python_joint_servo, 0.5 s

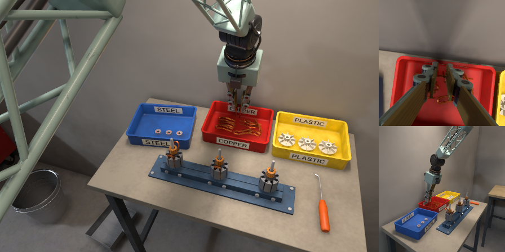R joints 27 58 75 5 31 -14, 964 -463 74, 27 -8 -96, -30 -95 0, 18. Torso joints 210. Base. Camera 212 -343 701, 72 6 -69, 3 -100 -6
arm.servo_j([0.476, 1.021, 1.308, 0.096, 0.538, -0.241])
arm.gripper.move(0.018)
torso.move(0.210)
base.move(0.000, 0.000, 0.000)

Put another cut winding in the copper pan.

arm.servo_j([0.476, 1.021, 1.305, 0.095, 0.542, -0.241])
arm.gripper.move(0.033)
